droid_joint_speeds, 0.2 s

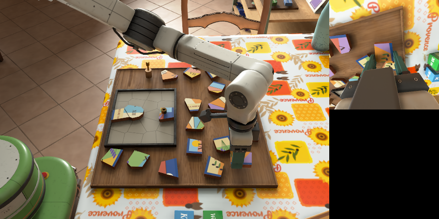R joints -11 52 61 56 -43 -88 -33, 876 -202 54, 0 0 -100, -5 -100 0, 50. Torso joints 491. Base. Camera 730 -780 759, -5 74 -68, 100 3 -4

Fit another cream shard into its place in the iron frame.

[-0.61, -0.35, 0.26, 1.16, 0.12, -0.50, -0.38, 0.57, 0.000, 0.000, 0.000, 0.00]
